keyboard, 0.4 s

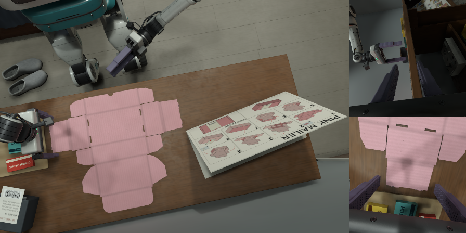R -447 958 76, 0 100 0, 20 0 -98, 128. L -245 996 338, -66 0 -76, 0 100 0, 44. Camera 997, 0 99 15, 100 0 0

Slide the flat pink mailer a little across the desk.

R> f28 s1
